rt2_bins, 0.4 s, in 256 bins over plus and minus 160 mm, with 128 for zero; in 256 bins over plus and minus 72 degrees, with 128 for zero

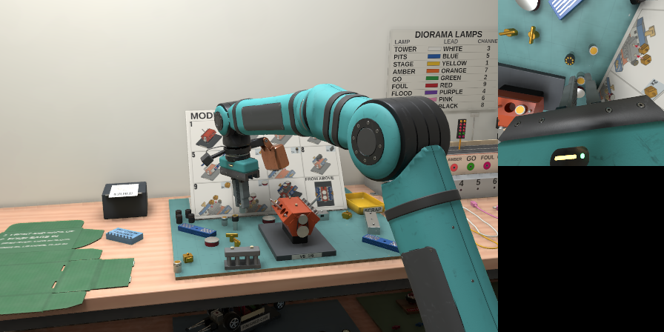R 742 492 73, 2 -7 -100, 69 72 -3, 15. Camera -433 289 473, 96 15 -24, 15 -99 -1

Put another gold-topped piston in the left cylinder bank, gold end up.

0 107 116 158 101 135 167 235
